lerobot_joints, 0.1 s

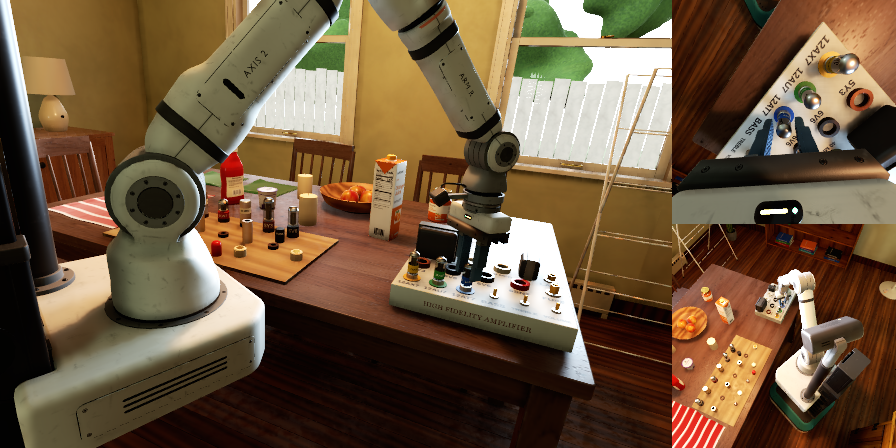R joints 24 33 106 0 41 -4, 534 -214 93, 0 0 -100, 36 93 0, 31. Torso joints 437. Base. Camera -117 -536 400, 65 69 -32, 74 -67 6
{"j1.pos": 24.4, "j2.pos": 33.1, "j3.pos": 105.9, "j4.pos": 0.2, "j5.pos": 41.2, "j6.pos": -3.6, "grip.pos": 28, "t1.pos": 436.6, "forward.pos": 0.0, "left.pos": 0.0, "turn_left.pos": 0.0}

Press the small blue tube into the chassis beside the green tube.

{"j1.pos": 24.4, "j2.pos": 33.3, "j3.pos": 105.8, "j4.pos": 0.3, "j5.pos": 41.3, "j6.pos": -3.7, "grip.pos": 28, "t1.pos": 436.6, "forward.pos": 0.1, "left.pos": 0.0, "turn_left.pos": 0.0}
